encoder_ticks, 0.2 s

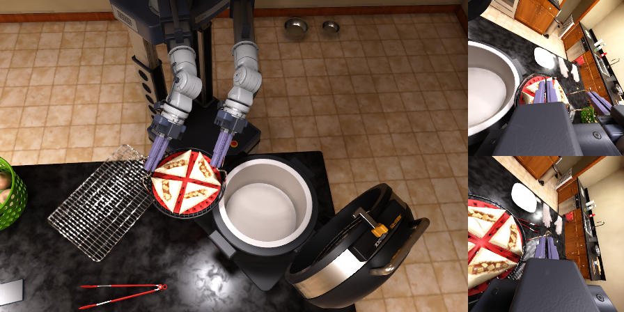R joints 38 38 19 -47 -50 6, 454 -649 405, 17 -83 -53, -51 -53 67, 3. L joints -47 131 152 35 -40 4, 578 -523 404, 25 -81 -53, -54 -57 62, 3. Torso joints 972. Camera 885 -857 1299, -28 38 -88, 76 65 4
2476,38,19,1519,1482,2118,3,1516,131,152,2447,1587,2098,3,972

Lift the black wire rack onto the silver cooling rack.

2516,33,14,1489,1437,2160,0,1490,140,161,2523,1540,1999,0,971
